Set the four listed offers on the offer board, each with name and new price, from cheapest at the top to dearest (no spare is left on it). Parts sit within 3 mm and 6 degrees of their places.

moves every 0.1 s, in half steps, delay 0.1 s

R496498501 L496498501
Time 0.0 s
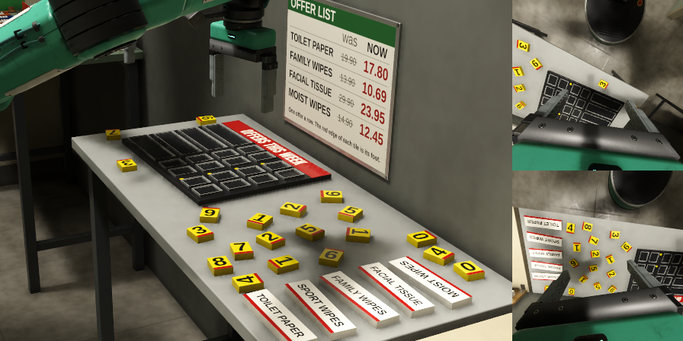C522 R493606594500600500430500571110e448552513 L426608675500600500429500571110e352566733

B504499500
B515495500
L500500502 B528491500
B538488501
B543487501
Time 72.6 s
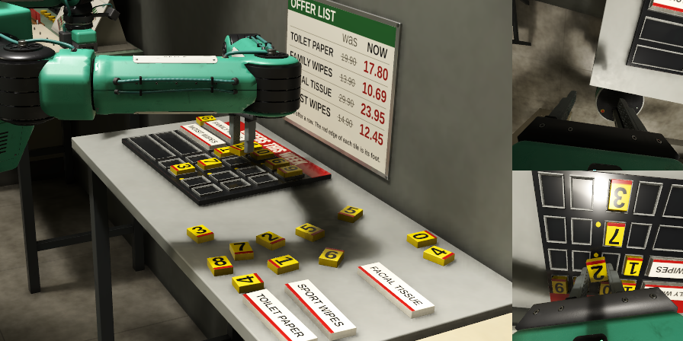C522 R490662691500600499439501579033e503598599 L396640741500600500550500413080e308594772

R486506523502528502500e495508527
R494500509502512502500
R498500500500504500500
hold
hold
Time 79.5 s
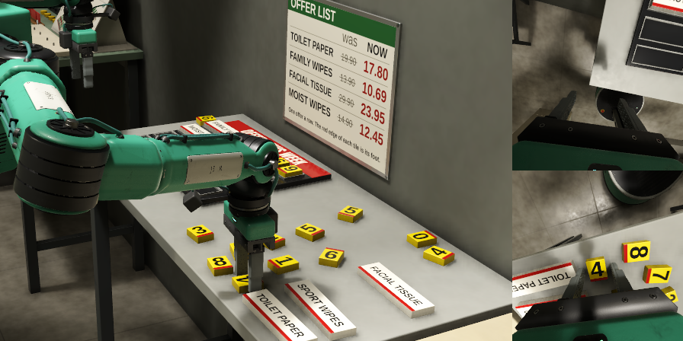C522 R497673560500600500462500592050e440595490 L396640741500600500550500413080e308594772

hold
hold
R498496498
R498484498
R496466503e496506499
R496450513500492500500e500506502
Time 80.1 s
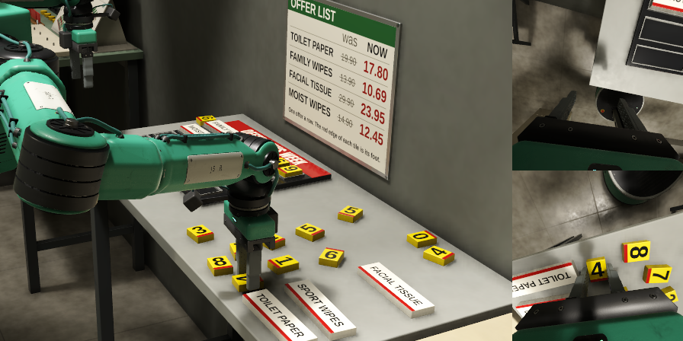C522 R497672560500600500462500592033e439595490 L396640741500600500550500413080e308594772

R496442525500480500500e515506505
R499444549500460500500e542506517
R499454575500440500500e566504527
R497472598500424500500e591502544
R498488614500412500500e606500560
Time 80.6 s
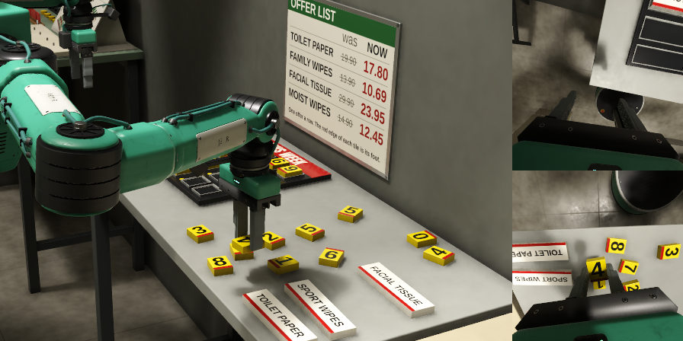C522 R497658571500600500436500577033e447596493 L396640741500600500550500413080e308594772

R497496620500404500500
R497498620502404498500
R495498621502404498500
R495498621500404500500
R497498620500404500500
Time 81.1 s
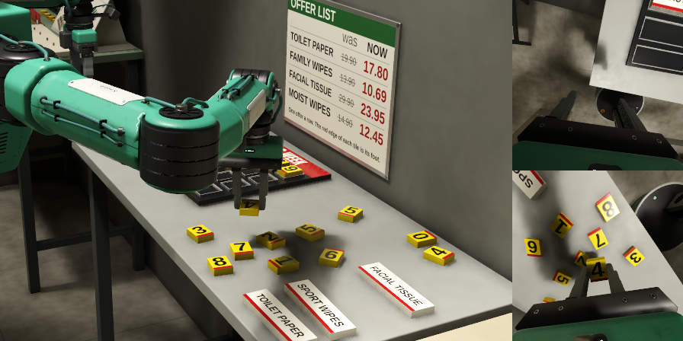C522 R497657604500600500400500497033e476596514 L396640741500600500550500413080e308594772

R498498622502404500500e579498614
R497498620502404500500e570494617
R497496620502404498500e558496620
R497500620504404497500e548500621
R497504620502404500500
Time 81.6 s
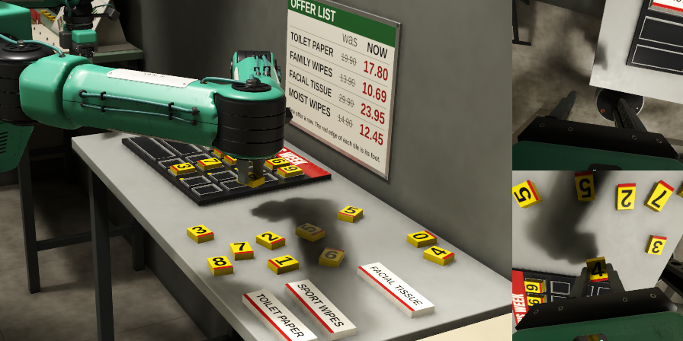C522 R497657639500600499443499418033e497596546 L396640741500600500550500413080e308594772

R497510620502406500500
R499516616502408498500
R498518602504418497500
R498518582504434499500e503508587
R500512555502454500500e500504559
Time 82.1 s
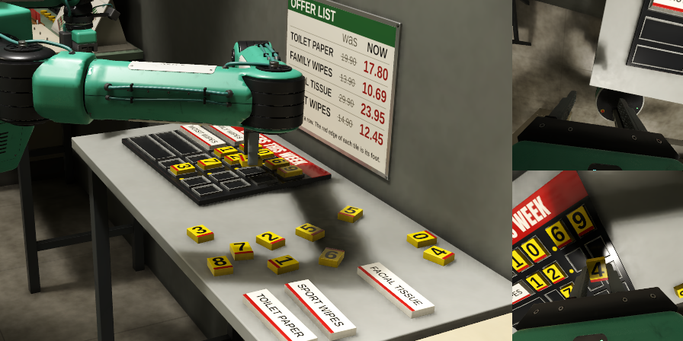C522 R496661674500600500533500406033e504598582 L396640741500600500550500413080e308594772

R501506530502472500500e499504539
R500504512502488500500e499504518
hold
hold
hold
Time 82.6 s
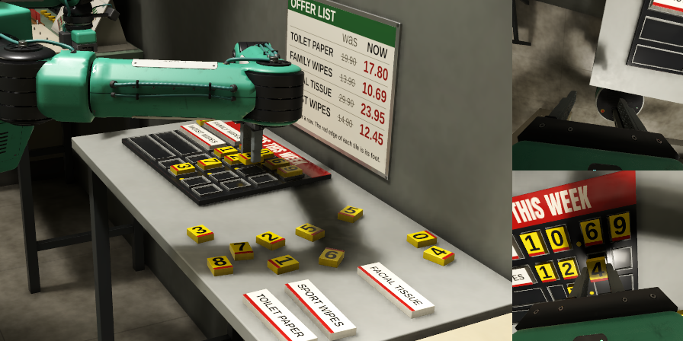C522 R497663680500600500550500413033e504599587 L396640741500600500550500413080e308594772

hold
hold
R499498496
R501498496
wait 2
R498500498
hold
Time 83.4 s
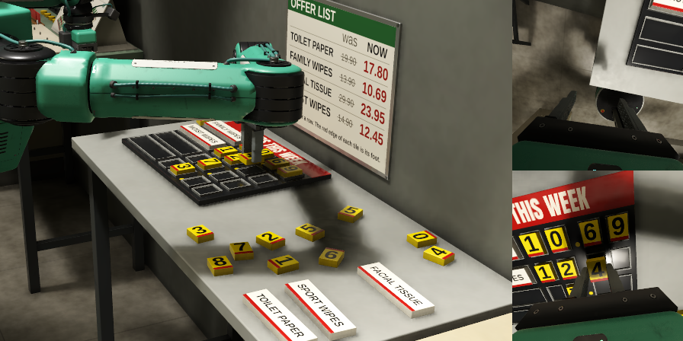C522 R497663680500600500550500413033e504599586 L396640741500600500550500413080e308594772

hold
hold
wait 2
R498510498498498498500
R498522498
R498524498
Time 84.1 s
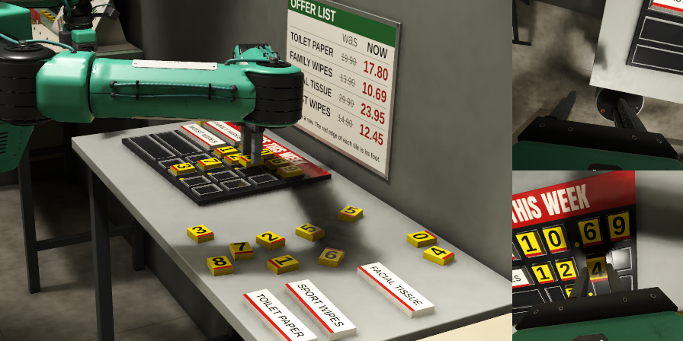C522 R497665680500600499551499414033e504599587 L396640741500600500550500413080e308594772

R498520500500498500500
R498514498
R498508498
hold
R498502498500500500510
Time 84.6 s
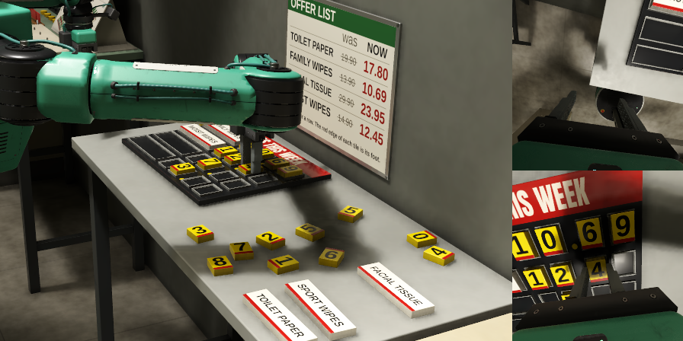C522 R497669680500600499551499414033e504601588 L396640741500600500550500413080e308594772

R498502498500500500509
hold
hold
R500496500
R500484500
R500468498502502500500
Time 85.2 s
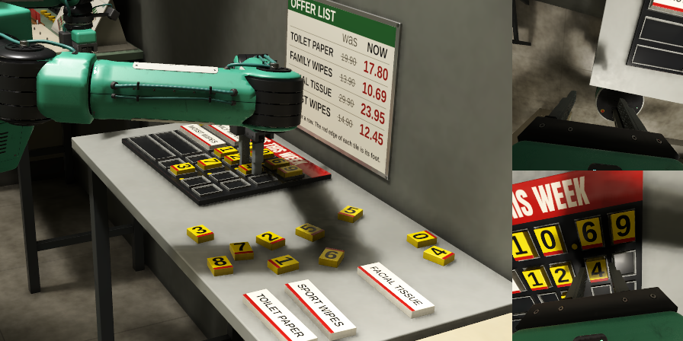C522 R497669680500600499551499414042e504602588 L396640741500600500550500413080e308594772

R506458489502506500500
R518456478500512500518
R538462461500524500500e501478463
R555472443500536500500
R574484426500546500500
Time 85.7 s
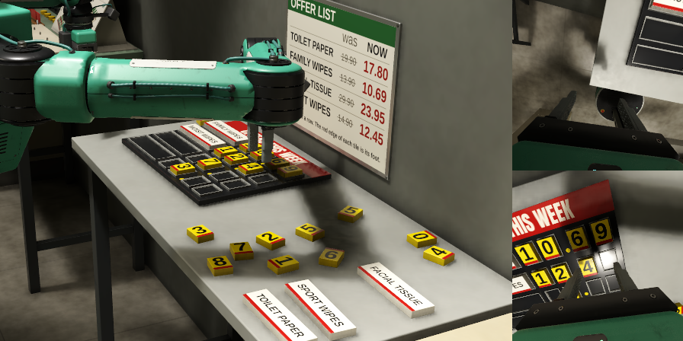C522 R503659673500600499538499408060e504597582 L396640741500600500550500413080e308594772

R586494413500554500500
R591504406500558500500e491498426
R593508408500558500500
R592514410500558500500
R588524411500556500500
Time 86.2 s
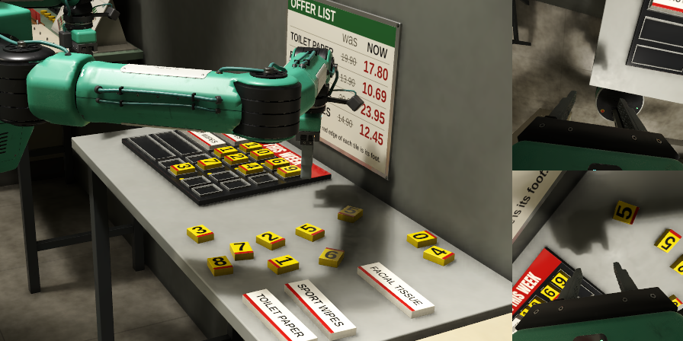C522 R530660647500600500480500402060e501597558 L396640741500600500550500413080e308594772

R577526421500548500500
R564524436500540498500
R543516458500528498500e496502489
R524510475500516498500e500496498
R508502488500508498500
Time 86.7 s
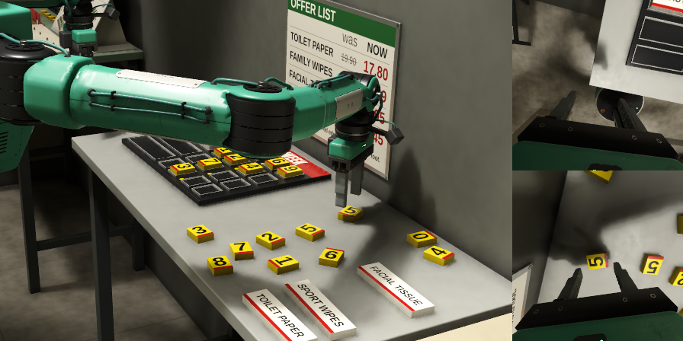C522 R545666632500600500450500413060e499599551 L396640741500600500550500413080e308594772

R499498496
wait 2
R498498500
hold
R496498501
R496496503
hold
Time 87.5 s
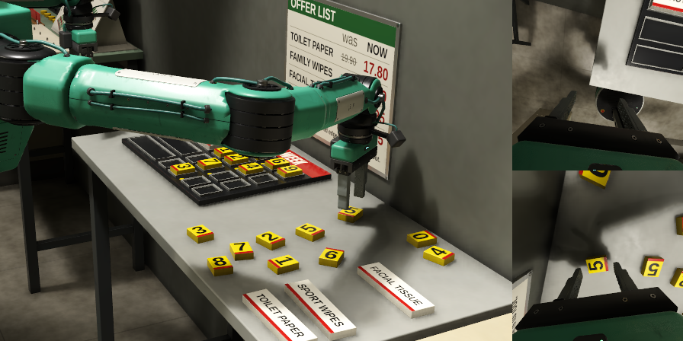C522 R546667631500600500448500414060e499598550 L396640741500600500550500413080e308594772

hold
hold
R498512500
R496526503500502500500
R496528503
R498522500500502500500
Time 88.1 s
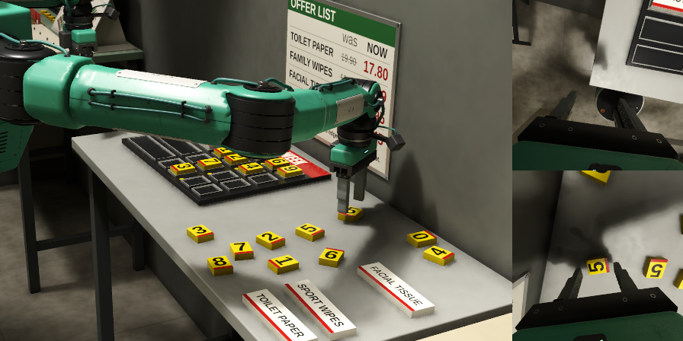C522 R546670632500600500448500415060e499600552 L396640741500600500550500413080e308594772

R498512498
R498504498500500500474
hold
R498498500
hold
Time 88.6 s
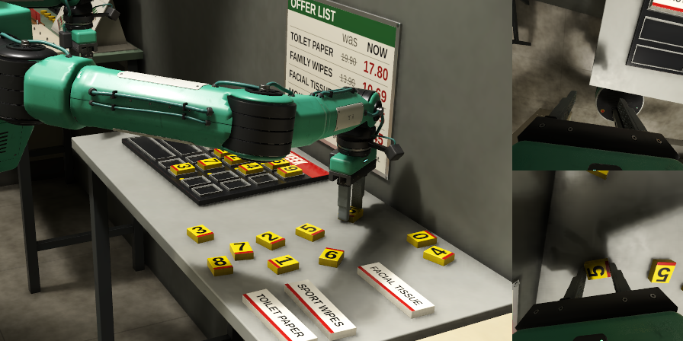C522 R546673632500600500447500415043e499601552 L396640741500600500550500413080e308594772

R498496500
R498482500
R496466501
R489450506500504500500
R477442516500508500500
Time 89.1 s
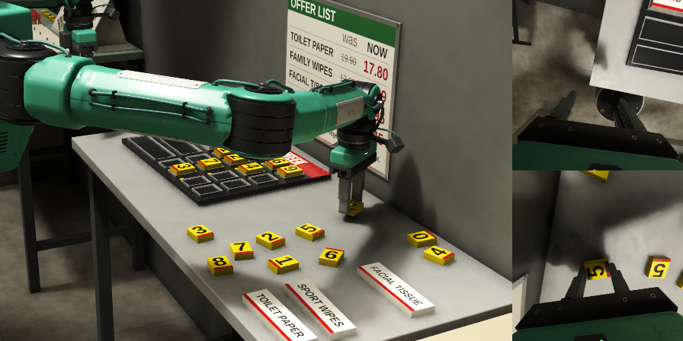C522 R545667632500600500446500416043e499599551 L396640741500600500550500413080e308594772

R454442537500514500500
R435452554500520500500e509486525
R415474570500526500500e513488540
R403496581498530502500e515494552
R398508586500532502500
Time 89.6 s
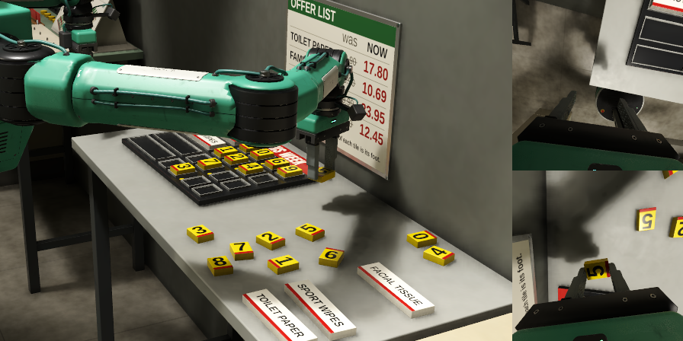C522 R526658649501600500430500429043e501596559 L396640741500600500550500413080e308594772

R399516583500532502500
R410518573500528502500
R427516560500524502500
R450512539500516500500
R470508524500510500500
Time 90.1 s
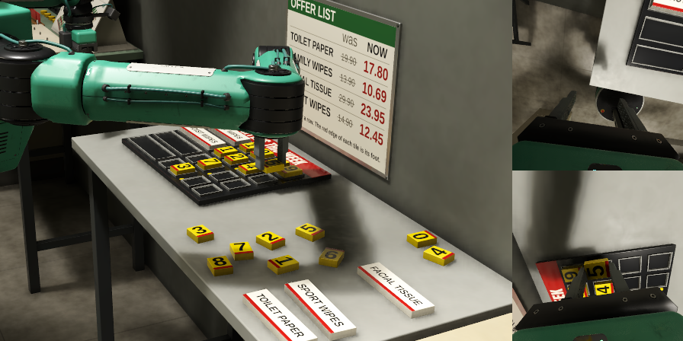C522 R505662667500600499415500448043e504599574 L396640741500600500550500413080e308594772

R483502509e501498516
R494498501e501496504
Re501496504
hold
hold
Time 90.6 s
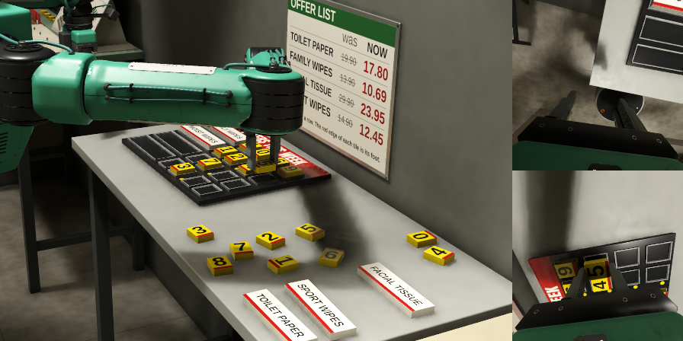C522 R503663669500600500413500450043e504598576 L396640741500600500550500413080e308594772

hold
hold
hold
R499500496
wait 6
R498510500
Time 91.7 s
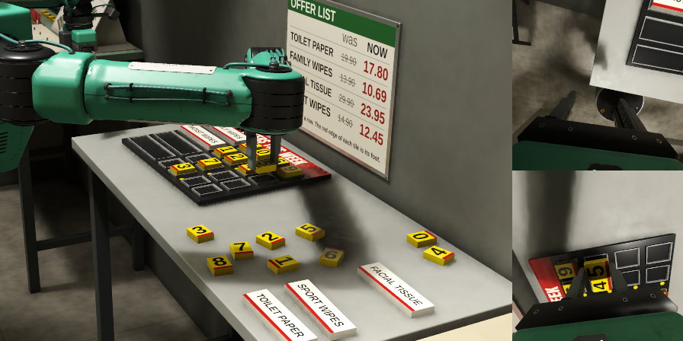C522 R503663668500600499414500450043e504598575 L396640741500600500550500413080e308594772

R498522502500498498500
R498524502
R498518502
R498514500
R498508498
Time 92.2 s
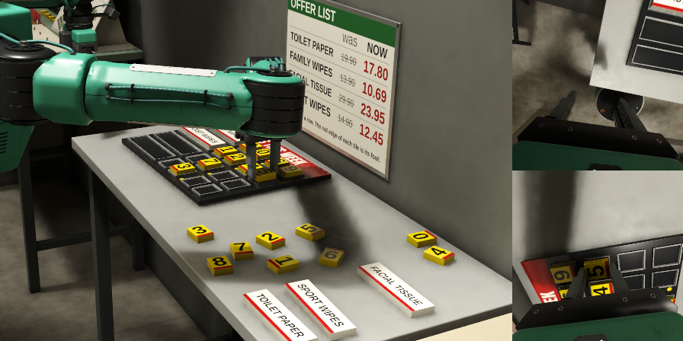C522 R503669669501600499414500449043e504601577 L396640741500600500550500413080e308594772

R498504498
R498500498500500500510
R500500498500500500509
R500500498
hold
